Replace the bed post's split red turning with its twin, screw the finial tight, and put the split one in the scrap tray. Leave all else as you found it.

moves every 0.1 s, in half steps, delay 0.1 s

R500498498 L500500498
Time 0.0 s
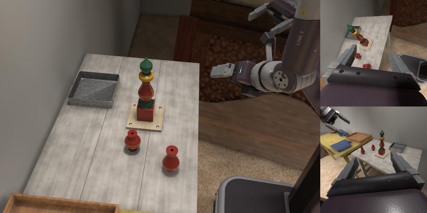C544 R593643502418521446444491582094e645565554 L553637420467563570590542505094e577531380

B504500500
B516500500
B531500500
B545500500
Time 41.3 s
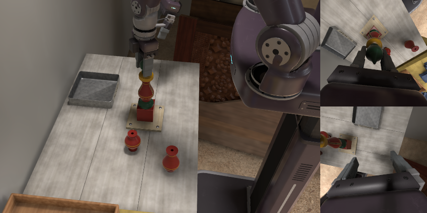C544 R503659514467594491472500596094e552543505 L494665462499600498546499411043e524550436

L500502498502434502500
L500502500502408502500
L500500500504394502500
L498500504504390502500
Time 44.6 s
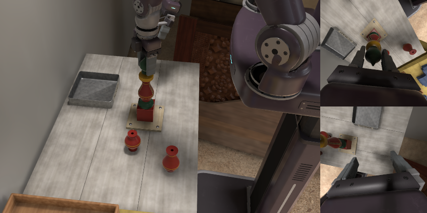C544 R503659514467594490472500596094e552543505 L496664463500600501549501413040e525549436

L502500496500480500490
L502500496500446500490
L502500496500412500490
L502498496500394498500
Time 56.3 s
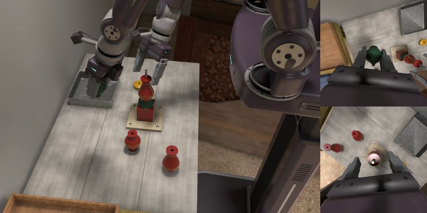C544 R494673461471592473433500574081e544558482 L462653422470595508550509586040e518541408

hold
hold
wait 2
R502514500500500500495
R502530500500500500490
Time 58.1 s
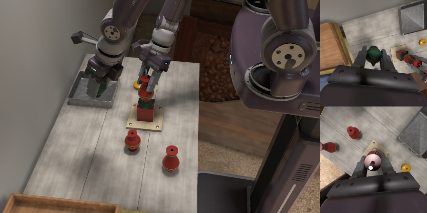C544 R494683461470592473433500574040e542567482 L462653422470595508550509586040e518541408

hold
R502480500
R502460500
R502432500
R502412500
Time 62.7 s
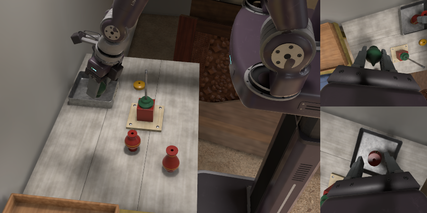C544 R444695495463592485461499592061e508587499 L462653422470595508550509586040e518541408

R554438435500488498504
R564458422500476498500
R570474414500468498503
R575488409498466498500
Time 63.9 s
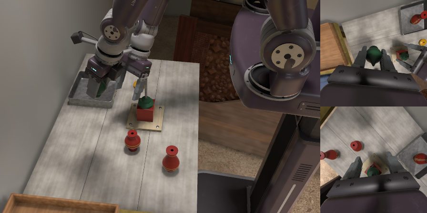C544 R480682451474591469423500563071e526567476 L462653422470595508550509586040e518541408

hold
hold
hold
R502500500500502500496
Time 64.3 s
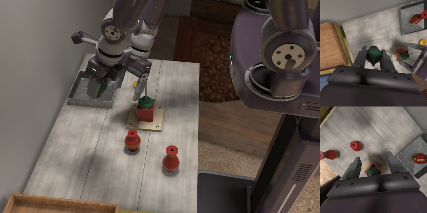C544 R479681451473592470423498563075e527567475 L462653422470595508550509586040e518541408

R502496500
R502486500500500502504
R500474498
R498466498
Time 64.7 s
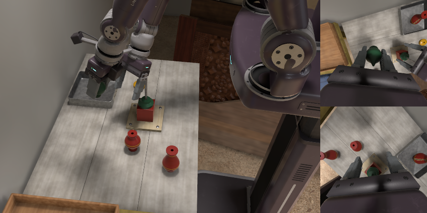C544 R479681451473592470423498564075e527566475 L462653422470595508550509586040e518541408

R506464499500498500500
R529470495500494500500
R551482491500486498500
R561492488500476498500
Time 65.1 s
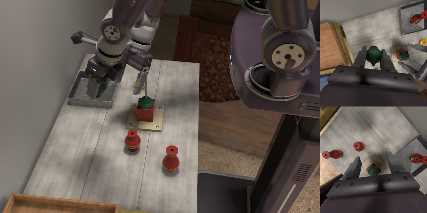C544 R481674450473591470422498562075e529560475 L462653422470595508550509586040e518541408

R564500480500468498500
R570510464500464498500
R577518447498462498504
R579522433498466498500
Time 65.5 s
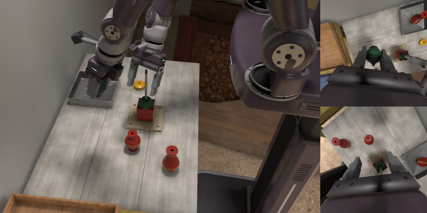C544 R494674446481592465411498545075e535558474 L462653422470595508550509586040e518541408

R574526423500472498500
R563528414500478500500
R551528408498486500500
R537528403
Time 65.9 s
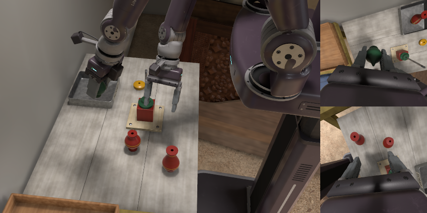C544 R509680430489592462403499525079e540563465 L462653422470595508550509586040e518541408

R529530402
R523536408
R519540423
R511540451
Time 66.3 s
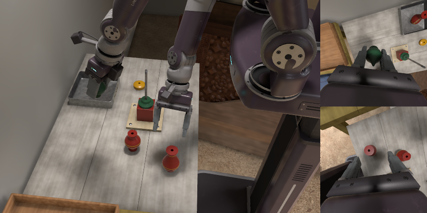C544 R515687411491592462403499523079e544570452 L462653422470595508550509586040e518541408

R506532474
R503516492
hold
hold
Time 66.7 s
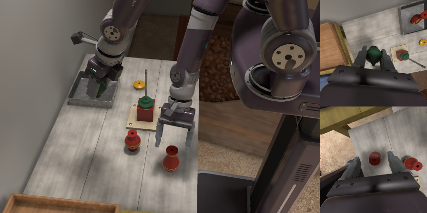C544 R517693404491592462403499523079e544578447 L462653422470595508550509586040e518541408

hold
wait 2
R502498504
hold
hold
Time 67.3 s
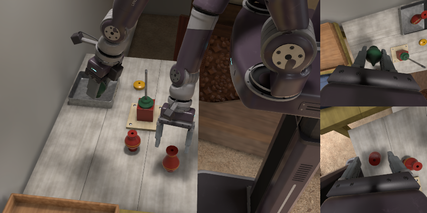C544 R517693404490592461403499523079e545578448 L462653422470595508550509586040e518541408

hold
R502524500500500500497
R502548502500500500492
R504562502
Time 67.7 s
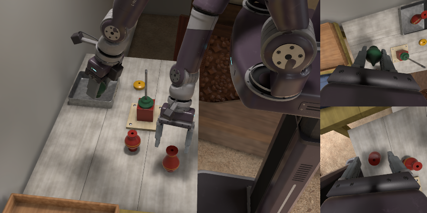C544 R517695404490592461403499523079e544579448 L462653422470595508550509586040e518541408

R504560502
R504542502
R502520502
hold
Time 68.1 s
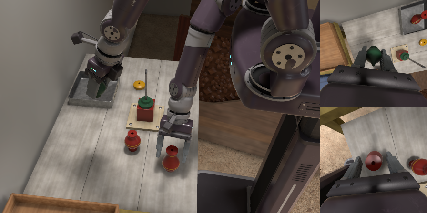C544 R517706404491592461403500523071e544591447 L462653422470595508550509586040e518541408

hold
hold
R502498500500500500460
R502498500500500500460
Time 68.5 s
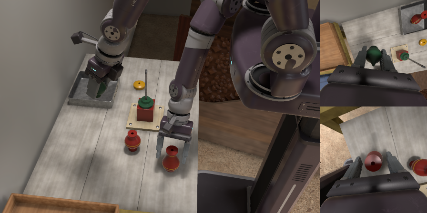C544 R517708404490592461403500523071e544591447 L462653422470595508550509586040e518541408

R502498502500498500460
R502498502500498500460
R502498502500500500500
hold
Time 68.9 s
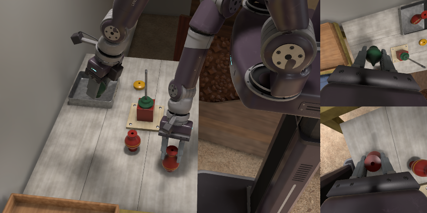C544 R517707404491592461402500522040e544591447 L462653422470595508550509586040e518541408

hold
hold
R502480502
R501458508
R500430520500506500500
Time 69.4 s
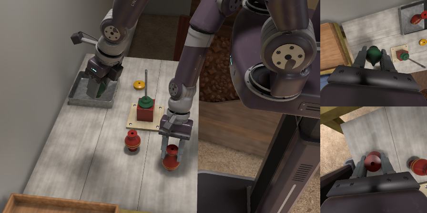C544 R517705404491592461403500522040e544590447 L462653422470595508550509586040e518541408

R499414532500512500500
R496408546500520500500
R492410558500526500500
R492414564500530500500
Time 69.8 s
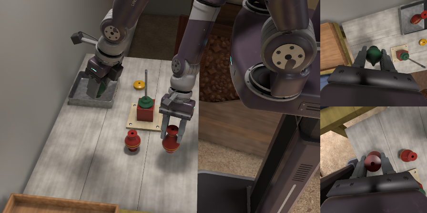C544 R516688412487592462405500532040e546575453 L462653422470595508550509586040e518541408

R492416566500530498500
R489418569500530498500
R485418571502530500500
R481422573502530500500
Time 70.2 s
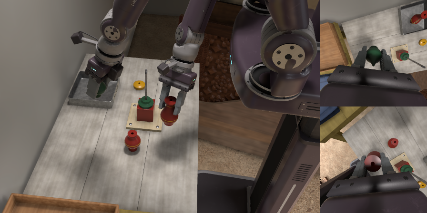C544 R513671425479591465414500552040e551558463 L462653422470595508550509586040e518541408

R477426574502528500500
R470432578500522500500
R464438579500516500500
R458446580502514498500
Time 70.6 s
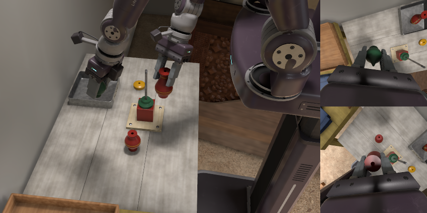C544 R508656440473591469425500566040e553543471 L462653422470595508550509586040e518541408

R452452582502514500500
R455462576502514500500
R459472566502514500500
R474492546
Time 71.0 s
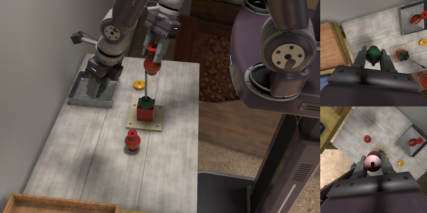C544 R498647456471592472431500572040e548533479 L462653422470595508550509586040e518541408

R483508527
R493510511
hold
hold
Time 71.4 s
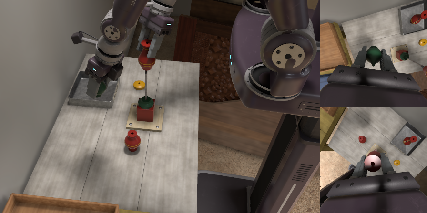C544 R494648461471592473433500574040e545534482 L462653422470595508550509586040e518541408

hold
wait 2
R500502500
R500504500
R500506498
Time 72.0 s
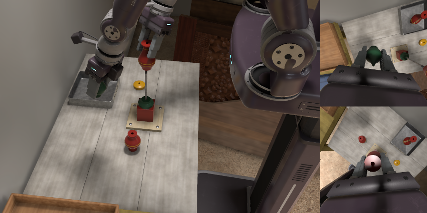C544 R494648461470592473433500574040e545534482 L462653422470595508550509586040e518541408

R500508498
R502510500
R502510500
R502510502
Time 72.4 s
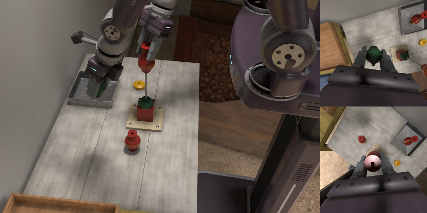C544 R494650461471592473433500574040e544536482 L462653422470595508550509586040e518541408

R504510500
R502508500
R502508500
R502510500
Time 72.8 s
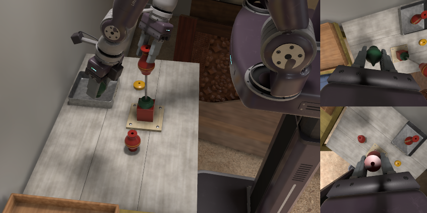C544 R494653461470592473433500574040e543538482 L462653422470595508550509586040e518541408

R502512500
R502498500
R502498502
hold
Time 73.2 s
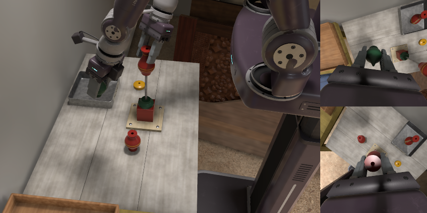C544 R494653461470592473433500574040e543539482 L462653422470595508550509586040e518541408

hold
hold
hold
hold
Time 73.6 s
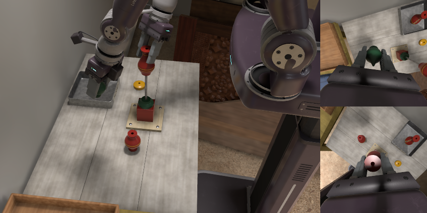C544 R494653461471592473433500574040e543538482 L462653422470595508550509586040e518541408

hold
R502500500
R500500498
hold
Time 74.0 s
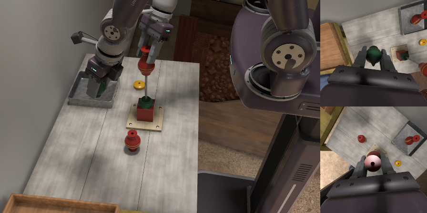C544 R494653461471592473433500574040e543538482 L462653422470595508550509586040e518541408

R500502498
R502504500
R502508500
R502514502
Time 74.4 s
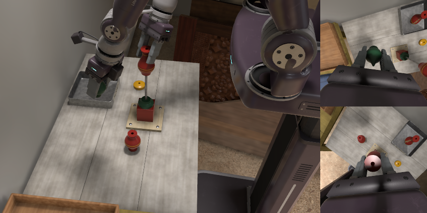C544 R494653461470592473433500574040e543538481 L462653422470595508550509586040e518541408

R502498500
hold
hold
hold
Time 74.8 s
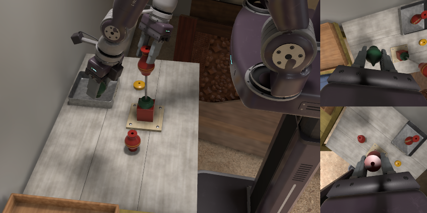C544 R494653461470592473433500574040e543538481 L462653422470595508550509586040e518541408

hold
hold
hold
R502498502
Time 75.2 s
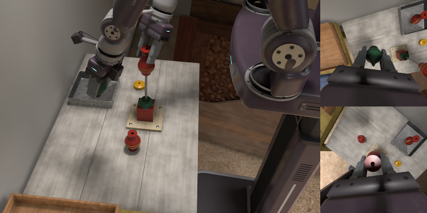C544 R494653461470592473433500574040e543538481 L462653422470595508550509586040e518541408

hold
R504498502
R504500502
R504500502
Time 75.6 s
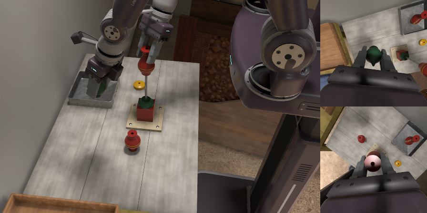C544 R494653461470592473433500574040e543538482 L462653422470595508550509586040e518541408

R504502502
R502506500
R502512500
R502516500
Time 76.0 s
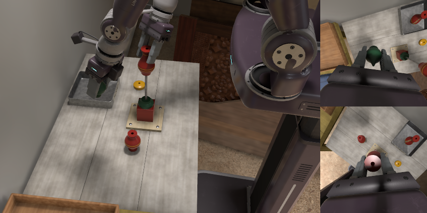C544 R494653461470592473433500574040e543539482 L462653422470595508550509586040e518541408

R502498500
hold
hold
hold
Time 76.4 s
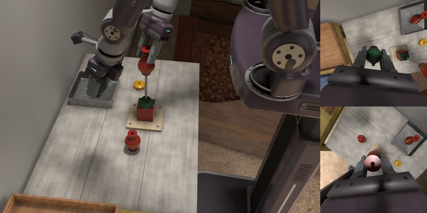C544 R494653461471592473433500574040e543538482 L462653422470595508550509586040e518541408

R502498500
hold
hold
hold
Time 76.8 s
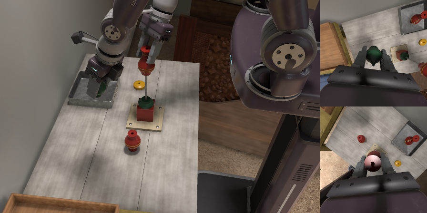C544 R494653461470592473433500574040e543538481 L462653422470595508550509586040e518541408

R500498500
hold
R500500500
R500502500
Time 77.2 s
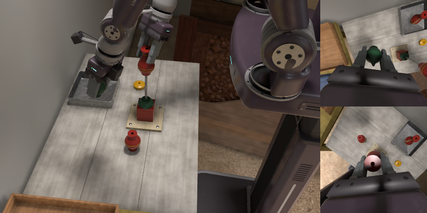C544 R494653461471592473433500574040e543538481 L462653422470595508550509586040e518541408

R500504500
R502508500
R502514500
R502498500
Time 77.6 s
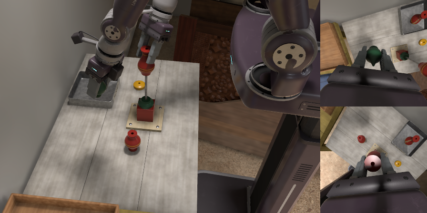C544 R494653461470592473433500574040e543539481 L462653422470595508550509586040e518541408

hold
hold
hold
hold
